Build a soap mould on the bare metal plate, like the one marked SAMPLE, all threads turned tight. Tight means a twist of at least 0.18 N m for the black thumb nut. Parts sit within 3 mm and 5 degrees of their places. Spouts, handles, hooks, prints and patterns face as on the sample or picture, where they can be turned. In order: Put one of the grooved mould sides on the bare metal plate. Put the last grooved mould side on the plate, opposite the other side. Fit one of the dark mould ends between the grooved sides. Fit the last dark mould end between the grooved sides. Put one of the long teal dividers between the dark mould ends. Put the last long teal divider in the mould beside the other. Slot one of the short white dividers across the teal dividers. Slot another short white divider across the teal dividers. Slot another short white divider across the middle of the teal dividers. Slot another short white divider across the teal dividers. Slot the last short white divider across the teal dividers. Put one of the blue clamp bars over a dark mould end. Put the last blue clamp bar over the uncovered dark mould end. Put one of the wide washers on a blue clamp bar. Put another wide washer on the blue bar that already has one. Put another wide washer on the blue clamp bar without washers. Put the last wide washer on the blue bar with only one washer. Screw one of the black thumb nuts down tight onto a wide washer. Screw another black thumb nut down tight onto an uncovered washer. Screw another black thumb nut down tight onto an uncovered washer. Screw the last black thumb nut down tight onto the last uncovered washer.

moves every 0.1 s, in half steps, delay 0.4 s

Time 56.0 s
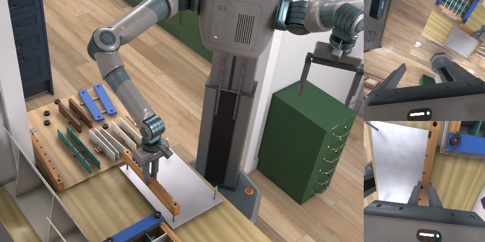C541 R494846564500600500420501440023e448735623 L621722542500600500404500529128e685668598

R500536504
R501542503
R499542502e518530492
R499540502
R498532503
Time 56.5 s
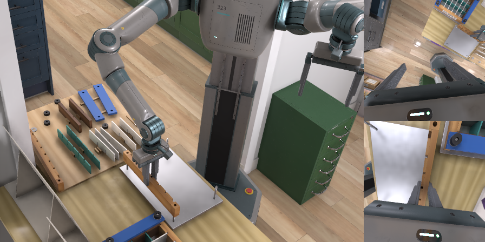C541 R494847564500600500420501440023e448736623 L621722542500600500404500529128e685668598

R500522504
R500512504
hold
hold
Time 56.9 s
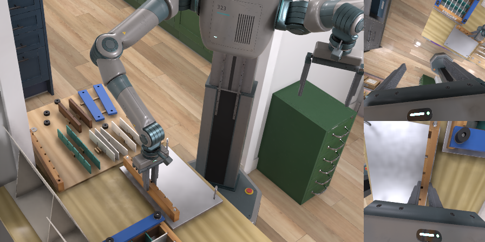C541 R494854564500600500420501440023e450741622 L621722542500600500404500529128e685668598

hold
R499498502500500500511
hold
hold
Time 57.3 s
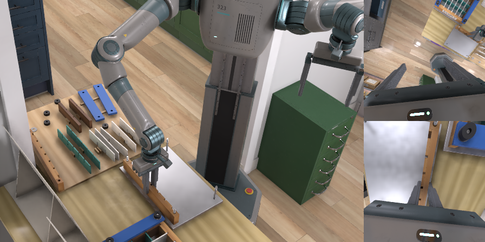C541 R494858565500600500420501440023e451743622 L621722542500600500404500529128e685668598

hold
R500496504
R500480504
R496456502
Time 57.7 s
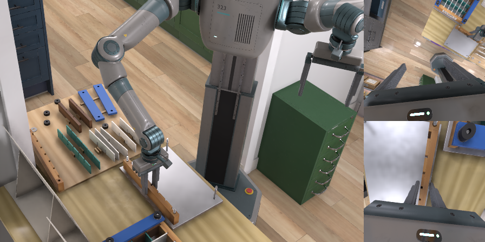C541 R494858564500600500420501440034e451743622 L621722542500600500404500529128e685668598

R481424505
R458404513500500500504e458436522
R414410522e436438544
R371432532499502502500e423450562
R340458538499504502500e416470579
